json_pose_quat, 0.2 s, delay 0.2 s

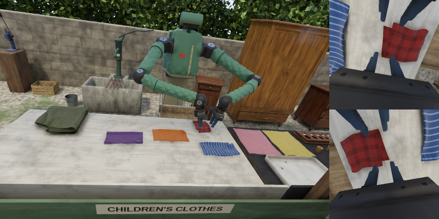R 796 48 876, -1 21 -98, 100 0 -1, 34. L 796 146 876, -1 -21 -98, -100 0 1, 33. Base. Camera 1837 -407 1565, -86 14 -48, 9 99 12
{"right": {"position": [0.796, 0.048, 0.876], "rotation": [0.080, -0.703, -0.703, -0.073], "gripper": 0.034}, "left": {"position": [0.796, 0.146, 0.876], "rotation": [0.079, 0.702, -0.704, 0.071], "gripper": 0.033}, "base": [0.000, 0.000, 0.000]}

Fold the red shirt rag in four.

{"right": {"position": [0.782, 0.072, 0.847], "rotation": [0.093, -0.704, -0.701, -0.069]}, "left": {"position": [0.777, 0.152, 0.847], "rotation": [0.092, 0.703, -0.702, 0.067], "gripper": 0.030}, "base": [0.000, 0.000, -0.001]}
